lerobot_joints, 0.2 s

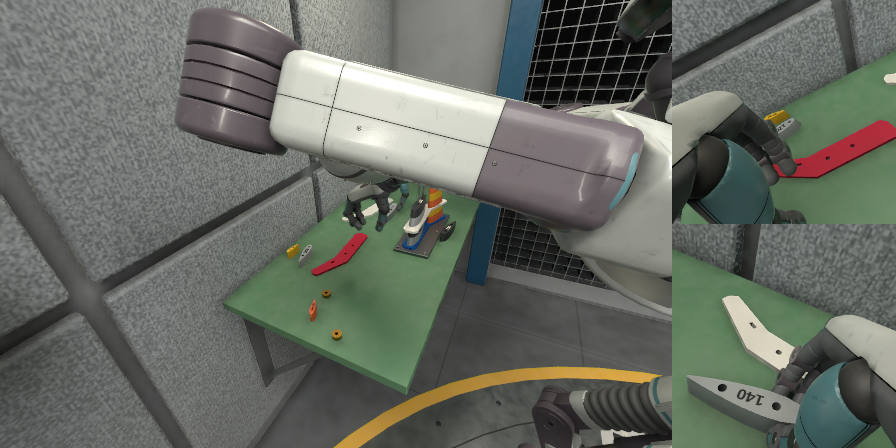R joints 98 56 -90 77 102 -36 -2, 835 -349 824, -9 26 -96, 95 32 0, 21, tips 21 39 152, 34 81 154, 8 80 153. L joints 139 36 -123 129 53 -71 120, 633 60 990, 4 -12 -99, -96 -26 0, 37, tips 22 -29 153, 34 -86 155, 9 -87 154. Torso joints 456. Base. Camera 137 640 1422, 65 -59 -49, -70 -71 -8
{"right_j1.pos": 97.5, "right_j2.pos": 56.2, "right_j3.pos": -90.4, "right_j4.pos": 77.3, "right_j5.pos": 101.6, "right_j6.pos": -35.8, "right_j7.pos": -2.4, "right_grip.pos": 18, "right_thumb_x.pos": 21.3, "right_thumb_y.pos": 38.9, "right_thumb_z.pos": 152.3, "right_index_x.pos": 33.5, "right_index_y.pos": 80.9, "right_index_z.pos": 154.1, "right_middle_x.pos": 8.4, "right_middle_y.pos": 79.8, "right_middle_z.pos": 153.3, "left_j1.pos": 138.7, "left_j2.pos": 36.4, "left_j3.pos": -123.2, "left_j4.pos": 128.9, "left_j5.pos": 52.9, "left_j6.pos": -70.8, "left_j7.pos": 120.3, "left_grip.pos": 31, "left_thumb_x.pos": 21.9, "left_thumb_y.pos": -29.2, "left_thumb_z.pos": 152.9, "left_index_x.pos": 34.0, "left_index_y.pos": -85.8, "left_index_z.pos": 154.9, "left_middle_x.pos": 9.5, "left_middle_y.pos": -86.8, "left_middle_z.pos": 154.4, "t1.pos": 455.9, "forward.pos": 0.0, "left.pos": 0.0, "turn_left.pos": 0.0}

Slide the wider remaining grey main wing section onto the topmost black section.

{"right_j1.pos": 98.4, "right_j2.pos": 56.7, "right_j3.pos": -88.9, "right_j4.pos": 77.9, "right_j5.pos": 102.8, "right_j6.pos": -38.6, "right_j7.pos": -4.5, "right_grip.pos": 5, "right_thumb_x.pos": 24.6, "right_thumb_y.pos": 70.4, "right_thumb_z.pos": 140.0, "right_index_x.pos": 31.4, "right_index_y.pos": 63.6, "right_index_z.pos": 148.8, "right_middle_x.pos": 7.7, "right_middle_y.pos": 64.5, "right_middle_z.pos": 147.1, "left_j1.pos": 138.7, "left_j2.pos": 36.5, "left_j3.pos": -123.2, "left_j4.pos": 129.0, "left_j5.pos": 52.8, "left_j6.pos": -70.9, "left_j7.pos": 120.3, "left_grip.pos": 31, "left_thumb_x.pos": 21.8, "left_thumb_y.pos": -29.3, "left_thumb_z.pos": 152.9, "left_index_x.pos": 34.0, "left_index_y.pos": -85.7, "left_index_z.pos": 154.9, "left_middle_x.pos": 9.5, "left_middle_y.pos": -87.3, "left_middle_z.pos": 154.4, "t1.pos": 456.0, "forward.pos": 0.0, "left.pos": -0.1, "turn_left.pos": 0.0}
